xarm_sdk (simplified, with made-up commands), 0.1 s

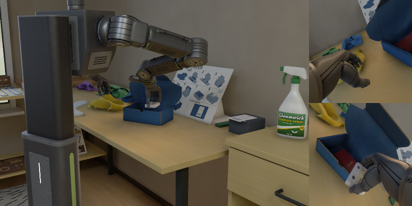R 453 -66 108, 0 -1 -100, 96 27 0, 64, tips 12 0 105, 18 77 105, 4 77 105, -10 77 102, -23 72 93. L 460 245 126, 0 -17 -98, -100 -1 0, 45, tips 13 -11 105, 18 -68 105, 3 -68 106, -10 -69 102, -23 -70 92. Base. Camera -928 -1033 478, 81 55 -21, 56 -83 0
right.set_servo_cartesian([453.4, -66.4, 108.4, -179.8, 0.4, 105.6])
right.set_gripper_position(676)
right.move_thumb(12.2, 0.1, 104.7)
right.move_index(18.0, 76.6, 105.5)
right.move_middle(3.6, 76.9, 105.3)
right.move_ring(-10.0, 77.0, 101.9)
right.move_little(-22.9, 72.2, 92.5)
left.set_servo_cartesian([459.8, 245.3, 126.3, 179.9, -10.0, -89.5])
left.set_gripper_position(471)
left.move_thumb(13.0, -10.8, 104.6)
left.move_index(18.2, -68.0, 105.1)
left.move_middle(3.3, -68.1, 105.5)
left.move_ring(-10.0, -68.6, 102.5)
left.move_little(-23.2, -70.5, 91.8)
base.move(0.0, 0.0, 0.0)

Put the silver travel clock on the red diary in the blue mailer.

right.set_servo_cartesian([495.9, -21.6, 109.0, -180.2, 0.2, 99.6])
right.set_gripper_position(518)
right.move_thumb(14.2, 36.1, 100.7)
right.move_index(17.5, 56.1, 104.4)
right.move_middle(3.9, 65.1, 104.3)
right.move_ring(-10.4, 71.5, 102.0)
right.move_little(-23.4, 73.9, 91.6)
left.set_servo_cartesian([459.7, 245.7, 126.1, 179.9, -10.0, -89.5])
left.set_gripper_position(469)
left.move_thumb(13.1, -11.5, 104.6)
left.move_index(18.9, -68.3, 105.2)
left.move_middle(3.4, -68.4, 105.7)
left.move_ring(-10.0, -69.0, 102.5)
left.move_little(-23.2, -71.0, 91.5)
base.move(0.2, -0.1, 0.0)
